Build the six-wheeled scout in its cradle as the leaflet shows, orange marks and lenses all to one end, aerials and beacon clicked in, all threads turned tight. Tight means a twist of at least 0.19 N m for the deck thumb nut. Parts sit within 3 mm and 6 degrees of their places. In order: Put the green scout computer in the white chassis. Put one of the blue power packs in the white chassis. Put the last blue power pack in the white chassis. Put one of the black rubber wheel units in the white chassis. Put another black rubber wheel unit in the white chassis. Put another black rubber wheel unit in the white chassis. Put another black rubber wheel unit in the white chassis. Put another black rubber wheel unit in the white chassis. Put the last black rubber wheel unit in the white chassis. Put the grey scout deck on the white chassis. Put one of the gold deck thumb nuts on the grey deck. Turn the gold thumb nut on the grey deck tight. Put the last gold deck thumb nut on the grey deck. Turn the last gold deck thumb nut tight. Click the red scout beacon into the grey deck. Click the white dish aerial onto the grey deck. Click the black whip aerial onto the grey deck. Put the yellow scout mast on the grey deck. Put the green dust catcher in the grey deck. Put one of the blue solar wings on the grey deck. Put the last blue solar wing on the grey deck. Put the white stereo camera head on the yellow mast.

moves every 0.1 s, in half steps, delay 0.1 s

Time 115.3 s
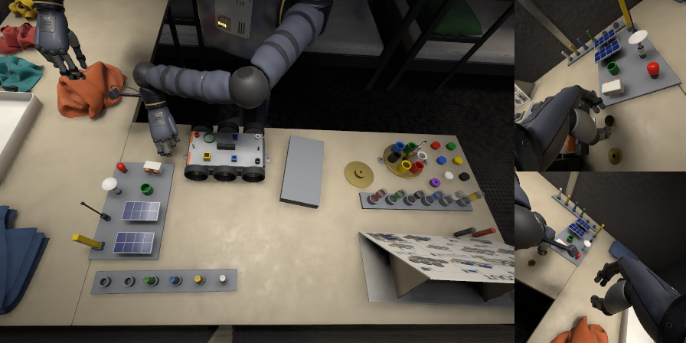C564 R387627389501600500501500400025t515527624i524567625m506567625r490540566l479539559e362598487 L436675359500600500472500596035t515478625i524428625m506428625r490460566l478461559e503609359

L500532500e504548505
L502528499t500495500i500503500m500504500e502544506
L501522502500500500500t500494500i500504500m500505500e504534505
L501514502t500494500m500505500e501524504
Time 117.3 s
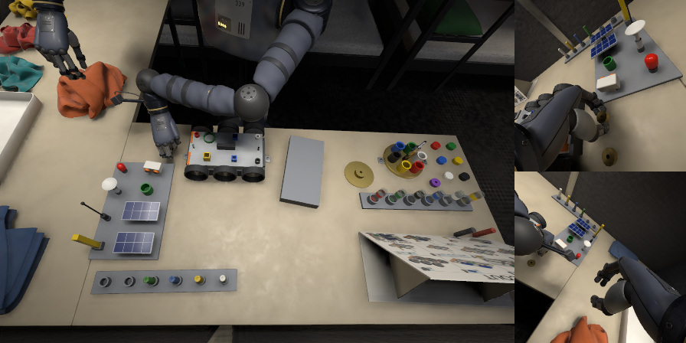C564 R386626389501600500501500400025t515527624i524567625m506567625r490540566l479539559e362598487 L436681359500600500472500596019t515469624i524435625m506436625r490460558l479459553e505622360

L502496499
L507478499500498500500t501492498r499498499l500500499
L517456499500494500500e510470487
L539436497500490500500e523436474
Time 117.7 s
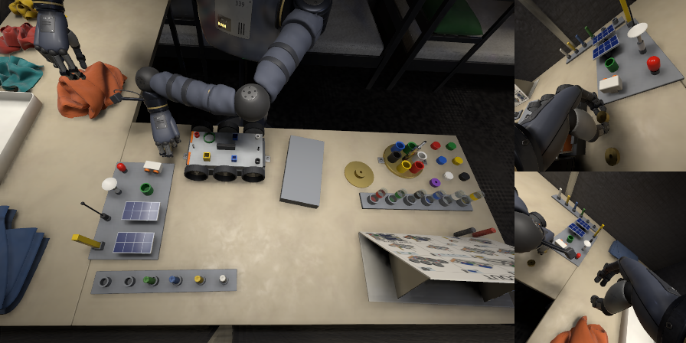C564 R386627389501600500501500400025t515527624i524567625m506567625r490540566l479539559e362598487 L438676359500600500470500595019t515469624i524435625m506436625r490458556l478459551e506619359

L559424494500484500500e532412469
L573428492502480499500i499503499e540402470
L575442494502480499500t501491498i499504499m500505499e542406479
L569464496502482499500t501490497m500506498e540428486
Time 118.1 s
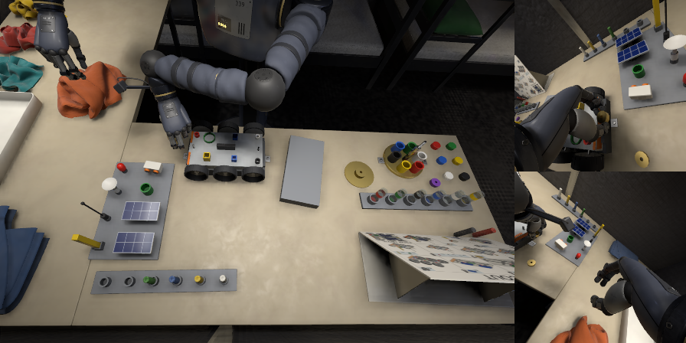C564 R387627389501600500501500400025t515527624i524567625m506567625r490540566l479539559e362598487 L452661358500600500458500591019t515469624i524435625m506436625r490457556l478459551e515599352

L556486496502484499500t501489497i499505499e534452491
L536504497502490499500e517476496
L516514497t501491498i499504499e503490500
Lt501493498i500503499m499505498e498494501
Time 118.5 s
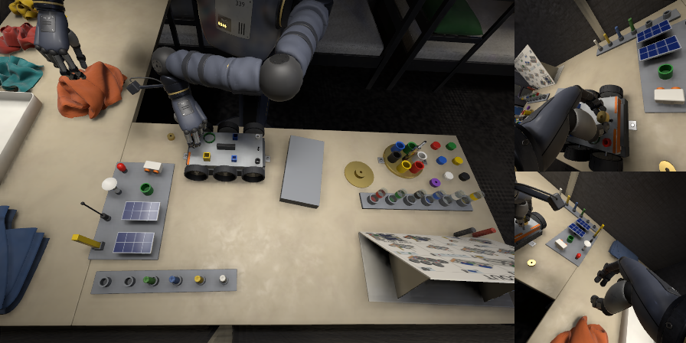C564 R387626389501600500501500400025t515527624i524567625m506567625r490540566l479539559e362598487 L460661357500600500451500587019t515469624i523435625m507436625r490457556l478459551e520592351

L501504502
Lm500504499
Lm500504499
hold
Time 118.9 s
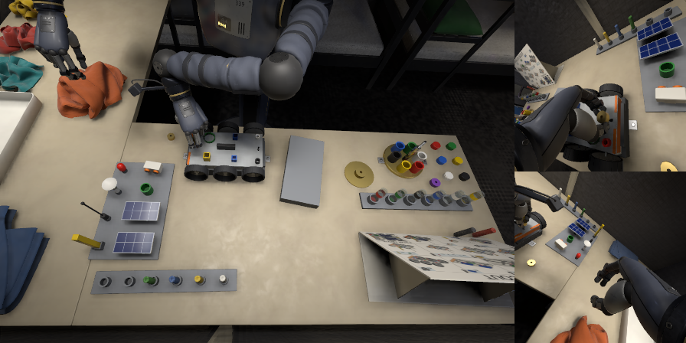C564 R387627389501600500501500400025t515527624i524567625m506567625r490540566l479539559e362598487 L460661357500600501451500587019t516469624i524435625m506436625r490457556l478459551e520592351

hold
hold
L498506501500498500500
L498512501
L500514500499500498500
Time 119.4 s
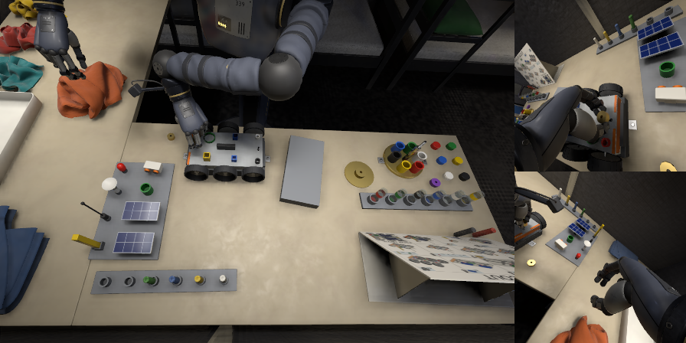C564 R387627389501600500501500400025t515527624i524567625m506567625r490540566l479539559e362598487 L460663357500600501450499587019t516469624i524435625m506436625r490457556l478459551e519593351

L500514500
L500512500500500500500
L500512500
L502512499
